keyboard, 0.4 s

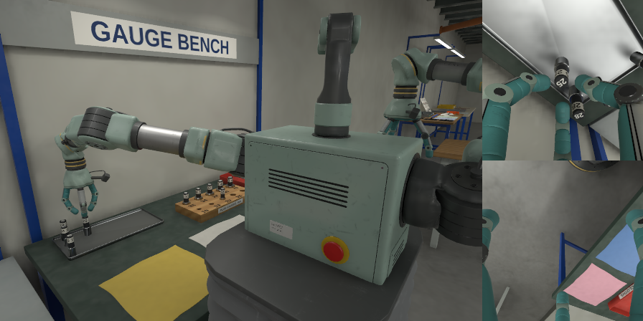R 466 191 832, 0 100 0, -75 0 66, 142, tips 0 -82 147, 71 41 147, -71 41 147. L -538 415 891, 0 100 0, 56 0 -83, 33, tips 0 24 147, 21 -12 147, -21 -12 146. Base. Camera 1372, 0 26 97, 100 0 0

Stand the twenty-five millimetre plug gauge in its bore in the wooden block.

L> f3 w1
